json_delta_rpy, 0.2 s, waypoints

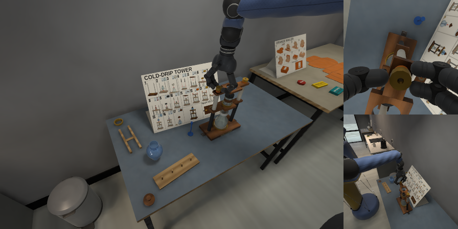R 738 -362 329, -1 0 -100, 86 52 -1, 28, tips 0 -28 159, 15 22 160, -15 23 160. Base. Head -10 43. Camera 138 -21 774, 72 -13 -69, -18 -98 0

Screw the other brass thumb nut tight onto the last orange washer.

{"arm": {"position": {"x": 0.7, "y": -1.0, "z": 0.3}, "rotation": {"roll": 0.3, "pitch": -0.1, "yaw": 23.5}, "thumb": {"thumb_x": 0.0, "thumb_y": 1.0, "thumb_z": 0.0}, "index": {"index_x": 0.0, "index_y": 1.9, "index_z": 0.0}, "middle": {"middle_x": 0.0, "middle_y": 0.4, "middle_z": 0.0}}, "base": {"forward": 0.0, "left": -0.1, "turn_left": 0.0}}
